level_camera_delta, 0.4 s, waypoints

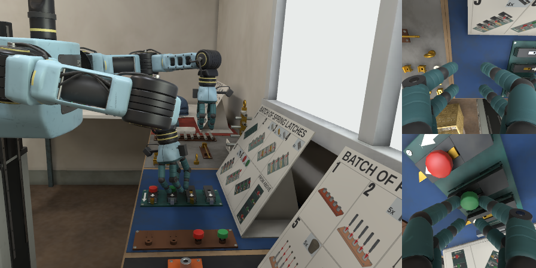R -53 371 865, 22 97 -11, 43 0 90, 22, tips 18 -18 132, 19 20 131, -19 17 131, -19 -13 131. L 26 229 1093, 0 100 -1, 10 -1 -99, 30, tips 19 23 131, 19 -23 131, -19 -23 131, -19 23 131. Base. Camera 419, 1 24 97, 100 -4 0

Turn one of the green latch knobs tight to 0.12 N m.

R495500494501551499481t500527486i500461477m500464478r500535477 L500500500500500500501t500501500i500500500m500500500r500500500 B500500500
